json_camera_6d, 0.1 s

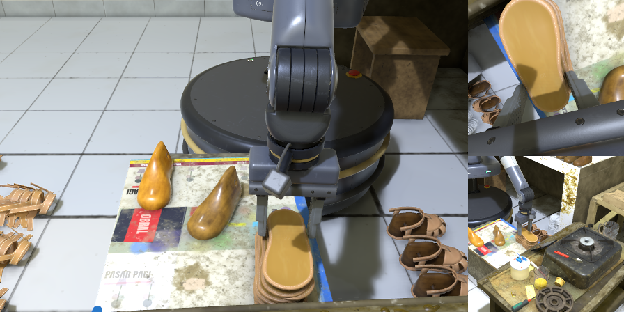R 75 100 621, 0 83 56, -100 -4 5, 59. Camera 789, 0 -83 -56
{"arm": {"position": [0.075, 0.100, 0.621], "rotation": [-0.059, 0.558, -0.828, -0.998, -0.036, 0.047], "gripper": 0.059}}

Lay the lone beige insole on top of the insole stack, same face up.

{"arm": {"position": [0.075, 0.102, 0.623], "rotation": [-0.059, 0.558, -0.828, -0.998, -0.036, 0.047], "gripper": 0.057}}
